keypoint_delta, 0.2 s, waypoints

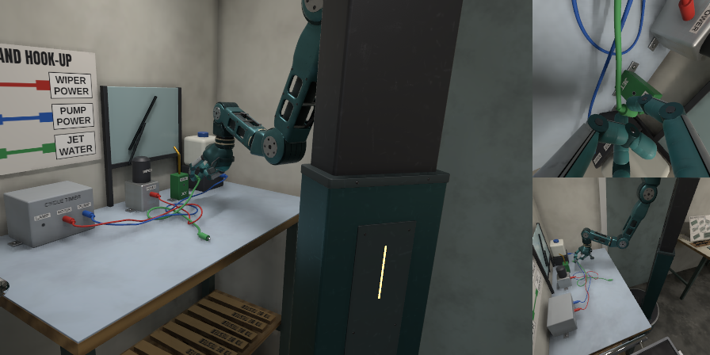R -203 310 1188, -58 73 36, -62 -68 39, 22, tips 0 30 106, 14 8 151, -11 6 149. Base. Camera 391, 1 24 97, 100 -5 0

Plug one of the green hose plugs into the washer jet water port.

R500500500491490505510510494t500500500i483490489m514492491 B500500500
